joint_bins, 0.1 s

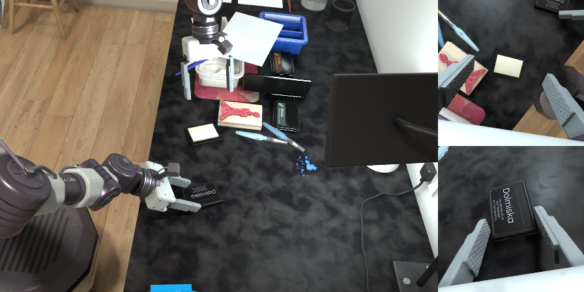R joints 75 45 -123 103 8 -36 92, 603 -165 22, 73 31 -61, 39 -92 0, 66. L joints 100 23 -107 80 -57 14 85, 623 67 163, 15 -33 -93, -92 -39 -1, 104. Torso joints 684. Camera 614 -872 952, 4 69 -73, 100 4 9

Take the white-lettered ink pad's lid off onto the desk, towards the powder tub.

127 128 128 127 128 128 128 140 128 128 128 128 128 128 128 255 128
